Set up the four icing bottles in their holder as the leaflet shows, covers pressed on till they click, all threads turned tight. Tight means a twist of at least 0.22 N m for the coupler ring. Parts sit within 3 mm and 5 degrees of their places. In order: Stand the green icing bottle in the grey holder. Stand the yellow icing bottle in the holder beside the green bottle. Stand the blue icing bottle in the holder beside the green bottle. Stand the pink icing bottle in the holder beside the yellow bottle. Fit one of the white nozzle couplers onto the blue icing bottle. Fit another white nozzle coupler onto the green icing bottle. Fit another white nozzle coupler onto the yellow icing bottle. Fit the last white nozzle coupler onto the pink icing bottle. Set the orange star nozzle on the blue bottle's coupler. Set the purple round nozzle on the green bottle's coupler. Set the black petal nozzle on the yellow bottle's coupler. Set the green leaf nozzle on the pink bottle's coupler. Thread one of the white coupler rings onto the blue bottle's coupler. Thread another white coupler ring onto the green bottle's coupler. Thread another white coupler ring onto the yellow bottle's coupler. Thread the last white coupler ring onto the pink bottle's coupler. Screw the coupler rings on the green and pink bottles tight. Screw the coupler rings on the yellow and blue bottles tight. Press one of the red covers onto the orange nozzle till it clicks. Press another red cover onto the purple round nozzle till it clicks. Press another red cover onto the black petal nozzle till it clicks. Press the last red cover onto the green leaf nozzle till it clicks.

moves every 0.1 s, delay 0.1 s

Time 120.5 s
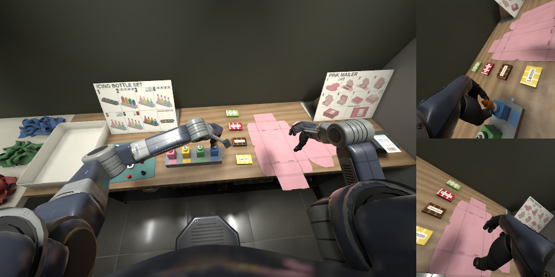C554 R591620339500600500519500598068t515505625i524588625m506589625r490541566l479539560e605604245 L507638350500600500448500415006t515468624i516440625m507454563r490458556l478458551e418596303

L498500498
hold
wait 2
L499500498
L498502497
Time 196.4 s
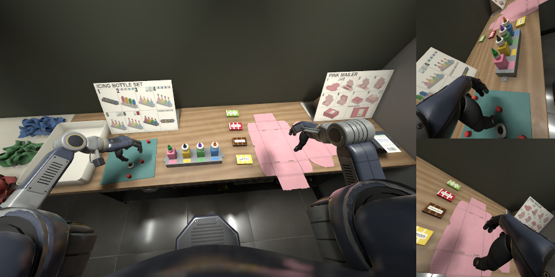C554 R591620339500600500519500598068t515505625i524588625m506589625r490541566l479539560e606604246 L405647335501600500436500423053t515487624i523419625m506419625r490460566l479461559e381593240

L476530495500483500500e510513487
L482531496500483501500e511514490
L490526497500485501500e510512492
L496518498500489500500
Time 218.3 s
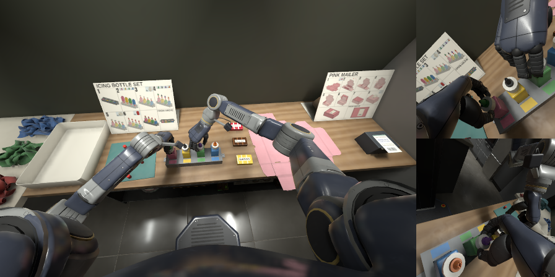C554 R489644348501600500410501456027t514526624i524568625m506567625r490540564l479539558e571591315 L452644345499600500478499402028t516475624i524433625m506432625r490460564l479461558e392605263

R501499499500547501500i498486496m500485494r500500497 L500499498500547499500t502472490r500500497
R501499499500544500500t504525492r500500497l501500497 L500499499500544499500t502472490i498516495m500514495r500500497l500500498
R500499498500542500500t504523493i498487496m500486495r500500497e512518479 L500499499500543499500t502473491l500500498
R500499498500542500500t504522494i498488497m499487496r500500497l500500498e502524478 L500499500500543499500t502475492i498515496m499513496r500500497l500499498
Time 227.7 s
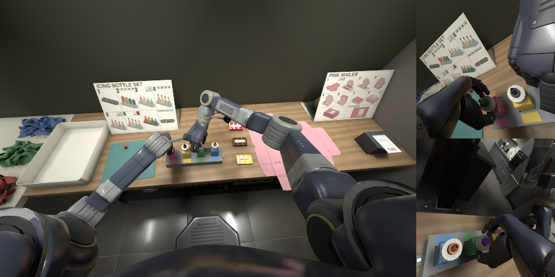C554 R489645348500600500445500416039t515520625i523573625m506574625r490540566l478539560e556584322 L451645344499600499533500406040t515481624i524426626m506426625r490460566l478461560e405615267

Rt500505500i500495500m500496500 Lt500495500i500506500m500505500
R501500499500506500500t500505500i500495500m500496500 L500500499500505500500t500496500i500505500m500505500
R501500499500523500500t500505500i500501500m500496500 L500500499500523500500t500499500i500501500m500501500e480489491
R501500499500541500500t500499500i500501500m500496501 L500500499500542500500t501487497i499506498m500505498r500500499l501500498
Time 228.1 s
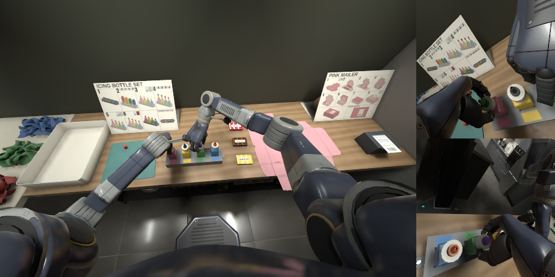C554 R489645348501600500432501427030t514524625i524570626m506569625r490540566l478539560e561586320 L451645345499600499516499401030t516477625i524432626m506432625r490460566l478461560e401613265

R502500498500549500500t502512497i499493498m500496498r500500499l500500499e546518479 L500500498500549500500t502474492i499512496m499510496r500500497e460467491
R501500498500550500500t504524493i499486497m500490496r500500497l501500497 L500500498500550499500t502469489i498515495m499513495l501499497
R501500499500547500500t504530490i498485496m499487494 L500499499500548499500t501471490r500500497
R500499499501544501500t504527490m499488495r500500497l501501497e522520476 L499499499500544499500i498516495m500514495r500500497l501500497
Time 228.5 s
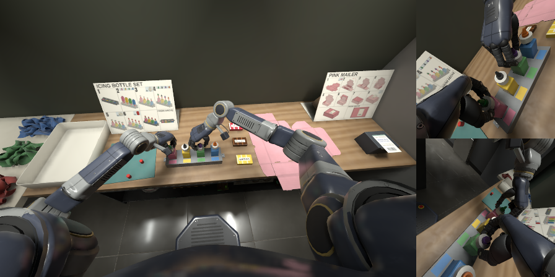C554 R489645348502600499400501491027t514527624i524569625m506568625r490540563l479539557e578593311 L451645345499600499445499416027t516474624i523433625m506432625r490460563l479460557e386597265

R500499498501543500500t504526491i498485496m499487495r500500497l501500497 L499499500500542499500t501473491i498515496r500500497l500500498
R500499498500543500500t504524492i499486496m500488496l500500498 L500499500501542499500t500474491m500513495r500500497l500500498
R500499499500543500500m500489496r500500497l500500498e497520483 L500499500501543499500t500476492i498513496m500511496r500500497l500500498
R500499499501545500500t504522494i498487497m500490497l500500498 L500499500500546500500t500478494i499512497m500510497l500499498
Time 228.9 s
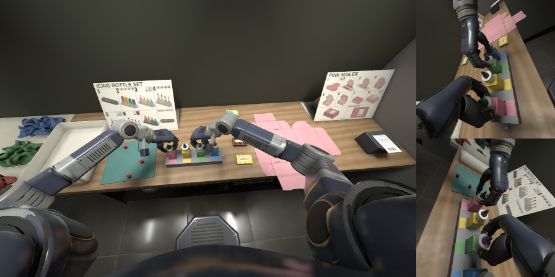C554 R489645348501600499416501554027t514527624i524568625m506568625r490540560l479540555e581602302 L451645345499600500406500466027t516474624i523433625m506432625r491460559l479460554e384588274

R500499499501548500500t504520494i498489497m500491497r500501497l500501498 L500499500500549500500t499480494i499511497r500499498l500499498
R500499499501550500500t504519495l500501498e469521494 L501499499500550500500t499481494i499510497m499509497l500499498
R500499499500551499500t504518495i498490497m500492497 L501499499499551500500t499482495
R500500499500551499500t504517496i498490498r499501499l500501499 L501499499499551500500t500483495i499509497m500509497r499499499l500499499e532484546
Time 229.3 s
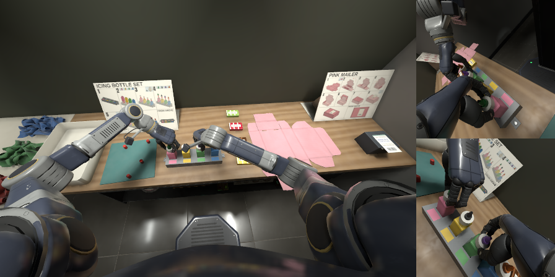C554 R489645348500600499475501597027t514526624i524568625m506568625r490541557l478541552e569611298 L451645345500600501408500539027t515475624i524433625m506432625r491459557l478459552e393585291

R500500499501546499500t503516496i499491498m500493498l500501499 L501499499500546500500t500482495
R500499499501527499500t503517496r500501499 L501498499500528500500t500481495i499510498r499499499
R501499498500509499500r500501499 Lt500479494m499510496r500498499
Rt503514496i499492498m499494498r500502499 Lt500482495i498509498m499509497
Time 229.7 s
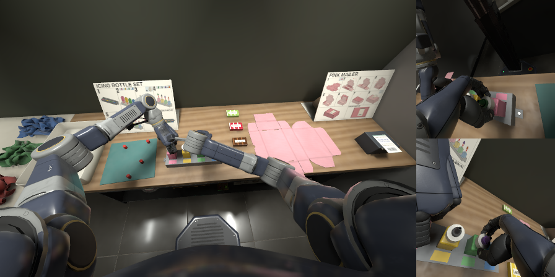C555 R489645347499600499518501598028t515526625i524568626m507568625r490542556l478542551e558613300 L451645345501600500433500575027t515475624i524433625m506432625r490458556l478458551e402581301

Rt503511497i499493498m499495498 Lt500486497i499507498m500507498
L501499499
Lt501487497i499506498m500506498
Rt501506499i499497499m500498499 Lt500494499i499503500m500503499
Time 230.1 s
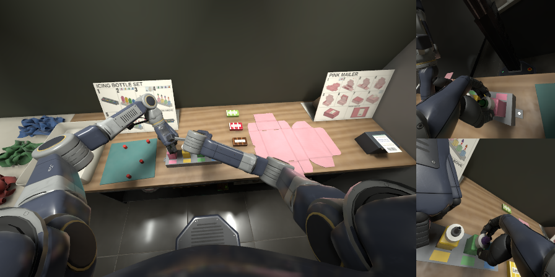C554 R489645347500600499518501598028t515525624i524568625m506567625r490543556l478542551e558613300 L451645345501600500433500574028t514475624i524434625m507432625r490457556l478458551e402581301

R500499499500498500500t499500500i500501500m500501500 L500499499500499500500t500500499i499500500m499500500
R500500499500485500500t500499500i500502500m500502500e515498500 L500499498500485500500t500501500i500498500m500498500
R501500499500465500500t500497500i500503500m500503500 L501500498500464501500t500502500i500497500m500497500e477509475
R501499499500453500500t500497500i500504500m500504500 L501500499500453501500t500503500i500496500m500496500
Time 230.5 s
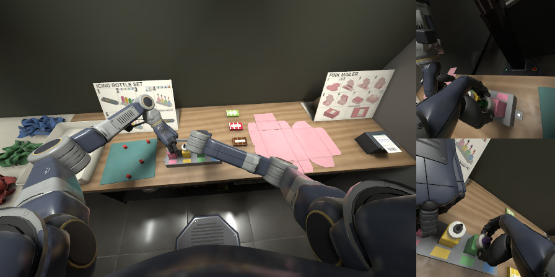C555 R489645348501600499492501600033t515523624i524571625m506570625r490543556l478542551e565612299 L451645345500600500416500554032t514477624i524431626m506429625r490457556l478458551e396583295

R501499498500449501500t500495500i500505500m500505500r500498502l500499502e540488496 L501499499500450500500t500505500i500494500m500495500r500502502l500501502e473514458
R501499498500449501500i500503500r500497504l501497503 L501499499501450499500t501503500m500497500r500501504l501502503
R502500499500451501500t500498500r500498507l501498505 L501499499501451500500r500503504l501502505e480509459
R501500500499453501500 L501499498500453500500r500501505l500501503
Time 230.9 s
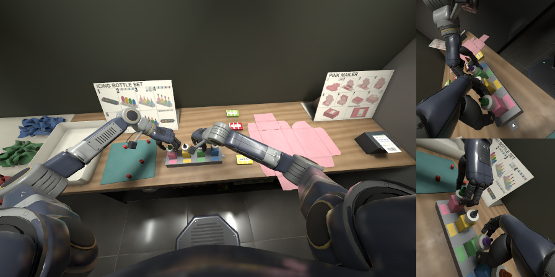C554 R489645347501600500425501566042t515519624i524575625m506575625r490540560l479539554e580605301 L451645345499600500402499481041t515481624i524425626m506425625r490459559l479460554e386588277

R501500500499455500500r500500503l500500502 L501499498500455499500r500500504e494514468
R501499500500457501500r500500502l500500502 L501500499500457500500r500500504l500500502e501520473
R500498499500457501500r500500502 L501500499500458500500r500500502
R500498499499457501500r500500502 L501499499500458500500r500500502
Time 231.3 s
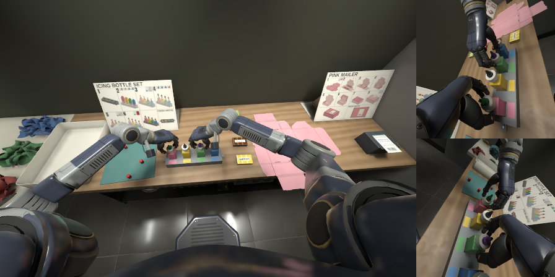C554 R489645348502600500401502514042t515519624i524575625m506575625r490540564l478539557e582596307 L451645345499600500429499430041t515481624i524425626m506425625r490460564l478461557e384593267

R500499499499455501500r500500502l500500502 L501499499500455500500r500500502l500500502
R500500499500452501500 L500500500500451501500
R500499499500449500500 L500500500500449501500
R500499499500449500500e450477522 L500500499500449501500l501500501
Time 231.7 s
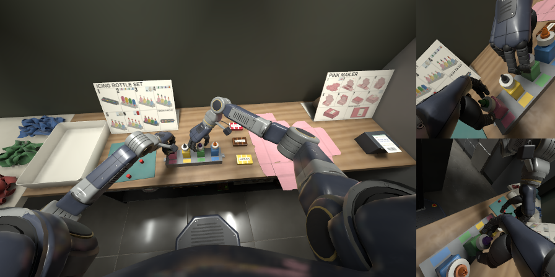C554 R489645348501600500422501438042t515519624i524575625m506575625r490540566l478539559e565589318 L451645345501600500501500400041t515481624i524425626m506425625r490460566l478461559e398610263

R500499499500465500500 L499500498500464501500
R500499499500486500500 L500500498500485502500
L500501498
L501501498499500501500
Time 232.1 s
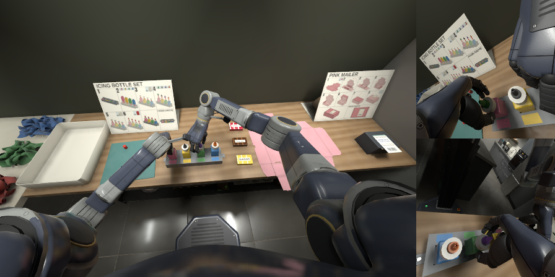C555 R488645347500600500445500416042t515519624i524575625m506575625r490540566l478539559e556585321 L451645345500600500533500406041t515481624i524425626m506425625r490460566l479461560e406615266

L500500498
Rt500502500i500498500m500499500 Lt500498500i500502500m500502500
Rt500505500i500495500m500495500 Lt500495500i500506500m500505500
R502499499500501500500t500505500i500495500 L501499499500501500500m500505500
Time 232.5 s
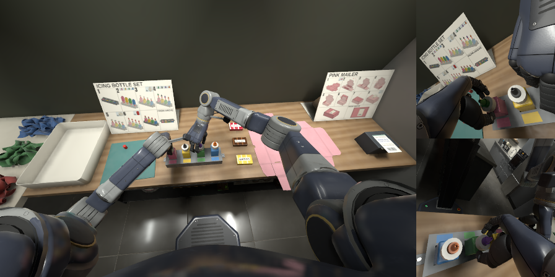C554 R488645348500600500445500416038t515520624i524573625m506573625r490540566l478539559e556585322 L451645345500600500533500406037t515479624i524427626m506427625r490460566l479461560e406615266

R502499498500502500500t500505500i500495500m500495500 L501499499500502499500t500496500i500506500m500505500
R501500498500503500500t500504500i500495500m500495500 L501499499500503500500t500496500i500505500m500505500
R501500499500517500500t500501500i499497500m500498500 L501500498500518500500t500493499i499504499m500504499r500500499
R501500499500537500500t501515496i499493498m500495498r500500499l501500499e537515487 L501500499500537500500t501481495i499509497m500507497r500500497l500500497e469481488
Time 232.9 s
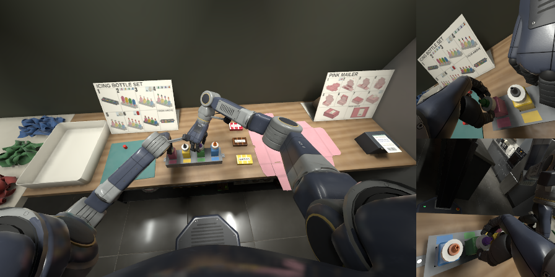C554 R489645347501600500435500424030t514523625i524568626m506568626r490540566l478539559e560586320 L451645345500600499520499402030t515477625i524432626m506432626r490460566l479461560e403614264

R501500499501548500500t503527491i498488496m500489495r500500497l501500497 L501500498500548500500t502471490i498513495m500512494
R501500499501550500500t504529490i498487496m500487495 L501500498500551500500r500500497
R501499499500548501500i498485496m500486495r500500497l501500497e535514477 L500499499500548499500t502472491i498515496m499513495r500500497l501499498
R501499499500545501500t504526491r500500497l501501498 L500499499500544499500t502473491r500500497l501499498
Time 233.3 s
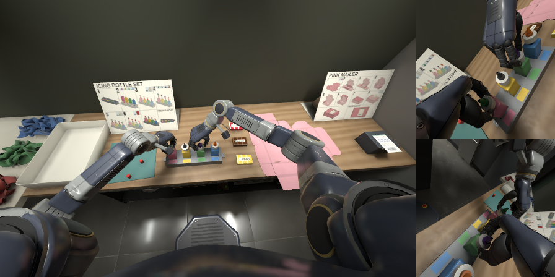C554 R489645348501600500401501487027t514527624i524568625m506568625r490540563l479539556e577594311 L451645345499600499450499414027t515474624i524432625m506433624r490460562l479460556e387598264

R501500499500543500500t504525492i498486496m499487495l501501498 L500499499500543499500t502474491r500500497l501499498
R500500499500542500500t504523493m499488496r500500497l500500498 L500499499500543499500t502476492i498514496m500512496r500500497l500500498
R500500499500542500500t504522494i498488497m499489497l500500498 L500499500500543499500t502478493i498513496m501510496l500500498
R500499499500544500500t504520494i498489497m500490497r500501497l500500498 L501499500500544500500t501479494i498512497m501510497r500499497l500500498
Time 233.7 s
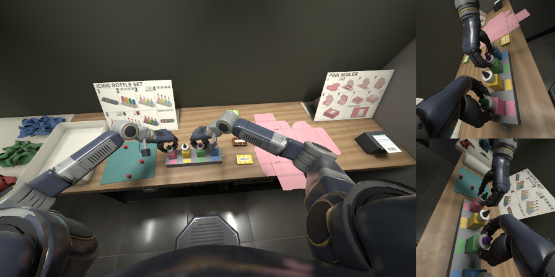C554 R489645348501600499413501549027t515526624i524568625m506568625r490540560l479540554e582599304 L451645345499600500408499462027t515474624i524433625m505433625r490460559l479460553e384589273

R500499499501546500500t503519495m500491497l500501498 L501499499500545500500t501481494i499511497m500509497l500499498
R500500499501548500500t503518495i498490498m500492497r500501498 L500499499500547500500t500485496i499509498m500507498
R501500499500550499500t503517495l500501499e464519498 L500499499500550500500t500488497i499508498m500506498r499499499l500499499e524486545
R501499500500551499500i499491498r499501499l500501499 L501499499500551500500
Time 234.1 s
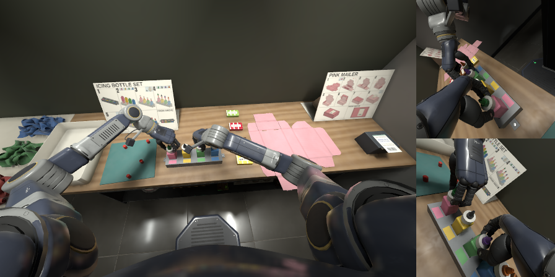C554 R489645347500600499467501594028t515526624i524568626m506568625r490541557l479541552e572609299 L451645345500600500405500533027t515475624i524432625m506432625r490459557l479459551e392585290

R501500500500551499500r499501499e455505509 L501499499500550500500r499499499e532483542
R501500498500536499500 L501499499500535500500t501486497r500498499
R501499498501515499500t502519495i498490497r500501499 L500499499500514500500t501485496m500507498
hold
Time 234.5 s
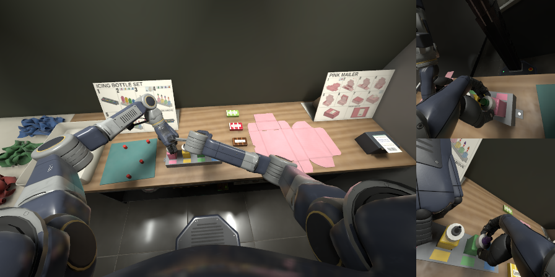C555 R489645347499600500518500598028t515526624i524568626m506568625r490542556l478541551e559611301 L451645344501600500433500575028t515475624i524432625m506432625r490457556l478458551e402581301

Rm500491497
Rt503520494i499489497
Rt502512497i499493498m500495498 Lt500491498i499505499m500504499
R500499499500499500500t500502500i500499500m500499500 L501499499500499501500t500499500i500501500m500501500
R500499499500490500500t500499500i500501500m500501500 L501499499500490501500t500501500i500499500m500499500
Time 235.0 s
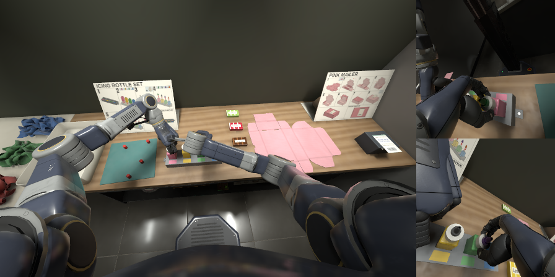C555 R489645347500600500518500598028t515525624i524568625m506568625r490543556l478541551e559611301 L451645344500600500433500574028t515475624i524432626m506432625r490457556l478458551e402581301

R501500499500471500500t500498500i500503500m500503500 L500499499500471500500t500502500i500497500m500497500e482508480
R501500499500456500500t500497500i500504500m500504500e539494494 L500499498500456500500t500503500i500496500m500496500
R501499498500450500500t499495500i500506500m500506500r500499501l500499501 L501500498501450500500t500505500i500494500m500495500r500501501l500501501
R501499498500449500500i500504500r500497503l501498503 L501500499501450500500t500504500r500501502l500500503e475514457
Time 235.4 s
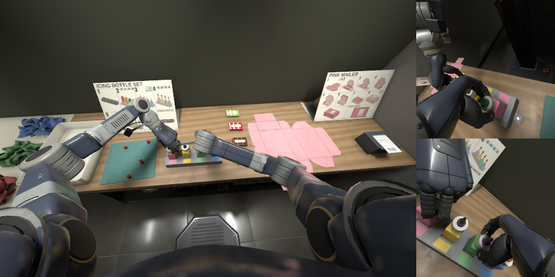C554 R489645347501600500470501595035t515522624i524572626m506571625r490543556l478541551e573609299 L451645345499600500406499534035t515478624i524428626m506429626r490457556l478458551e391586288

R501500499500451500500t500498500r500498506l500498505 L501499499500452500500t500502500r500502506l500501503
R502500500499453500500 L501499499500453499500r500501504l501503504
R502499500499455501500r500500503l500500502 L501499499500455499500r500503504l501502505
R501499500499457501500r500500502l501500502 L501499498500457500500i500501500r500502504l500500503e499517472
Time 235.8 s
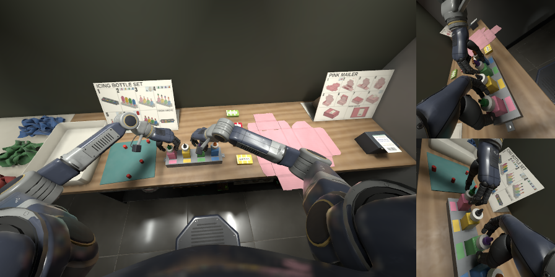C554 R489645347502600500414502550042t515519624i524575626m506575625r490540562l478539556e583598305 L451645345499600500407499462041t515481624i524425626m506426626r490459561l479461555e384590271

R500499499499457501500r500500502 L501500498500458500500l500499503
R500498499500457501500r500500502 L501499499500458500500l500500502
R500499499500456501500r500500502l500500502 L501499499500456501500r500499501
R500500499499453501500r500500502 L500500500500453501500r500499501
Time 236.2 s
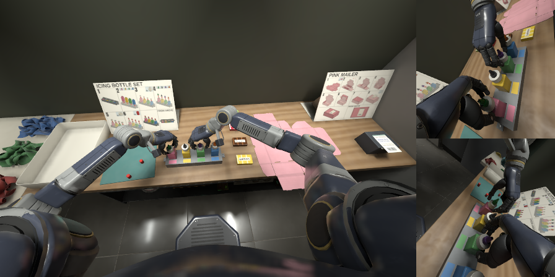C554 R489645348501600501401501487042t515519624i524575626m506575625r490540564l479539557e576592313 L451645345500600499449499414041t515481624i524426626m506426626r490461565l478461559e388601263

R500499499499450501500l500500502e458482524 L500500500501450501500r500499501
R500499499500449500500r500500501 L500500500500448501500
R500499499501457500500 L500500499500456501500
R500499499500477500500 L500501497500476501500
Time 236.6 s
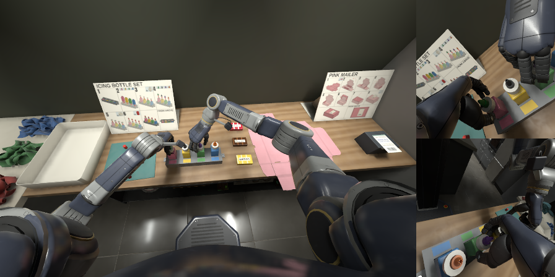C554 R489645347500600500436500423042t515519624i524575626m506575625r490540566l479539560e558585321 L452645345501600500521500402041t515481624i524426626m506426626r490460566l478461560e405615265

R501499499
L500500498
hold
hold
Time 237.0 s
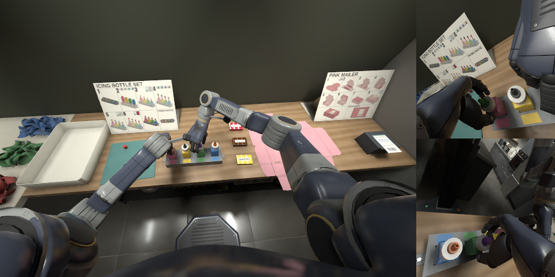C554 R489645347500600500446500416042t515519624i524575626m506575625r490540566l479539560e556584322 L451645345500600500533500406041t515481624i524426626m506426626r490460566l478461560e406616265

hold
R501500499
R501500499
hold
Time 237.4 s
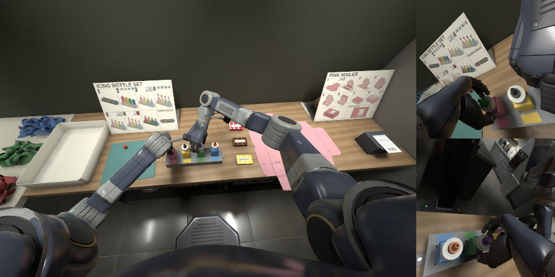C554 R489645348500600500445500416042t515519624i524575626m506575625r490540566l479539560e556584322 L451645345500600500533500406041t515481624i524426626m506426626r490460566l478461560e406616266

hold
R500499498t500503500i500497500m500497500 L500499499500501500500t500497500i500504500m500503500
R500499498500502501500t500505500i500494500m500495500 L500499499500502500500t500495500i500506500m500505500
Rt500505500m500495500 L501500499500502500500t500495500i500506500m500505500
R501499499500506500500t500505500i500494500m500495500 L501500499500506500500t500496500i500506500m500506500
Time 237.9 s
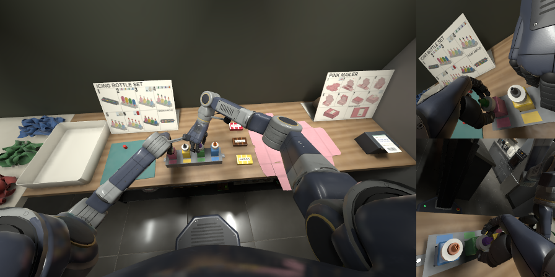C554 R489645347500600500444500417033t515523624i524570626m506571625r490540566l479539560e557585321 L451645345500600500531500405032t515477624i524431626m506430626r490460566l478461560e406615265

R500500499500523500500t500504500i500495500m500495500e523506494 L501500499500523500500t500496500
R500500498500541500500t501511497i499494498m500495498r500500499l500500499 L501500498500541500500t500495499i499504499m500503499e466478488
R501500498500549500500t503524492i498488496m500490495r500500497l501500497 L500499498500549500500t501481495i498508497m500507497r500500498l501500498
R501500499500550500500t504529490i497486496m499488495 L500500498500550500500t502471490i498514495m500512494r500500497
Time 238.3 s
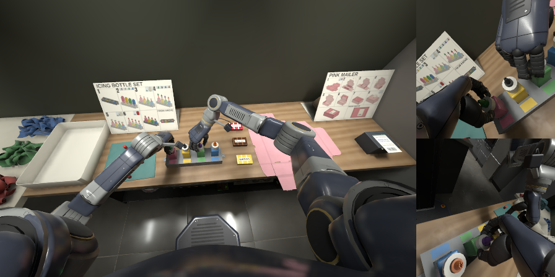C554 R489645347501600500410501457028t514525624i524568625m506568625r490540565l479539558e571590316 L451645345499600499479499402028t516476624i524433625m506432625r490460565l479461559e393607262

R501499499500547500500t504526491i498487496r500500497l501501497 L500500499500548499500t501474492i498513496m500512495l501500497
R500499498501544501500t504527491i498485496m499487496r500500497l501500498e521520476 L499499499500544499500i498514496m500513495r500500497
R500499498501543500500t504526492l500500498e509530471 L499499499500543499500t501476493m500512496r500500497l501500497
R500499498500544500500t504525492i498486496m500488496r500500497l500500498 L500499499500544499500t500477493i499513497r500500497e500486524
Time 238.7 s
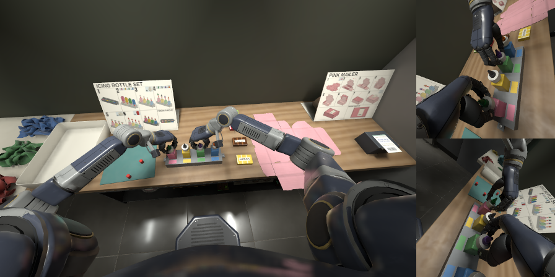C554 R489645347501600500403500524027t514526624i524568625m505567625r490540561l479539555e581600304 L451645344499600499421499438027t516475624i524434625m506432625r490460561l479461556e383591268

R500499499500540500500t504522493i498488496m500490496l500500498 L501499500500540499500t500479494i499512497m500511497r500500497l500500498
R500499500500529500500t504520494i498489497m500491497r500501497l500501498 L501499500500529499500t500480494i499511497m500510497r500499497l500500498
R501499500500520500500t504518495i498490497m500492497l500501498 L501499499500520499500t500483495i498509497m500509497l500500498
R501499499501517500500t503516496i499491498m500493498r500501498l500501498 L501499499500517500500t499486496i498508498m500507497r499499498l500499498
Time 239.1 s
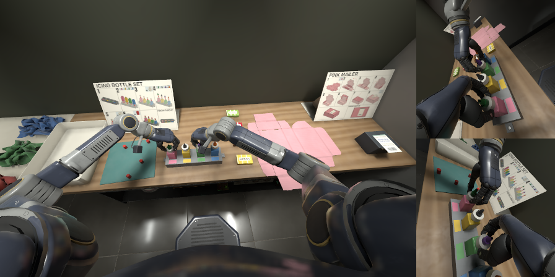C554 R489645348500600500422500563027t515526624i524568625m506567625r490540558l479540553e580605299 L451645345500600500403500477027t516475624i525434626m506432626r491460558l479461553e386590275

R500499498501516500500t502512497i499493498m500495498r500501498 L501499499500516500500t499487497i498507498e506494516
R500499498500516499500t502513497i499492498l500501499 L500499499500516500500t499489498i499506499m500506498r499499499
R500500498500519499500r499501499 L500499499500519500500t499488497l500499499
R501500499500532500500t502514497r499502499 L501499499500532501500t499487497i499507498r500499499
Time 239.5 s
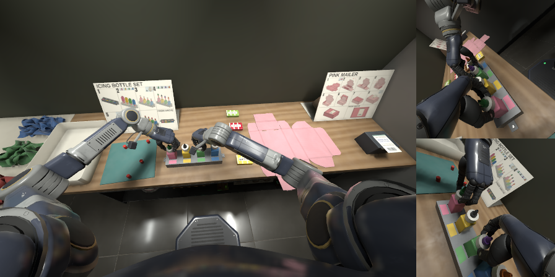C554 R489645347500600500445500583028t515525624i524568625m506567625r490542556l478541551e575611296 L451645345500600500400500507028t515476624i524434626m507432625r490458557l478459552e389588283

R501499499500545500500t502516496i499491498m500493498 L501500499500545501500r500498499l500499499e524485541
R500499499500550500500t503519495i498490497m500492497 L500500499500550500500t500486497
R500499499500546499500t503521494i498489497m500491497e460500512 L500499500500546500500t500484496i499508498m499508497
R500499498501527499500i498488497 L501499499500527500500t500482495i499509498m499509497
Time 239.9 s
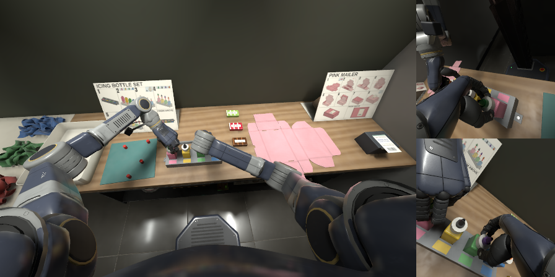C554 R489645347499600499503501600028t514525624i524568625m506567625r490543556l478542551e563615296 L451645345500600500423500564028t515475624i524434625m507432625r490457556l478458551e397584296

R500499499501509499500t504521494 L501499499t500481495
Rt503518495i499490497m500493497 Lt500484496i499508498m500508497
R501499498500500500500t503514497i499492498m500494498
R501499499 Lt500485496
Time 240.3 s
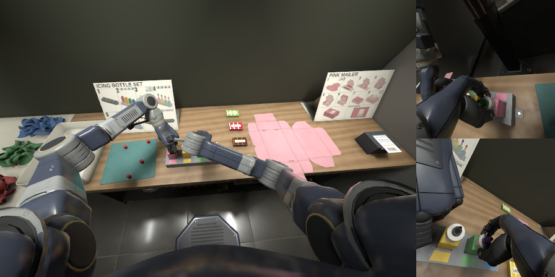C554 R489645347500600500519500598028t515525624i524568625m506567625r490543556l478542551e557614298 L451645345500600500433500574027t515475624i524434626m506432625r490457556l478458551e402582301

Rt503514497m500495498 Lt500486497m500507498
R501499499500499500500t501507499i499496499m500497499 Lt500493499i499504499m500503499
R501499499500498500500t499500500i500501500m500501500 L500499499500499500500t500501500i500499500m500499500
R501499499500485500500t500499500i500502500m500502500 L500499499500485500500t500501500i500498500m500498500e490502491
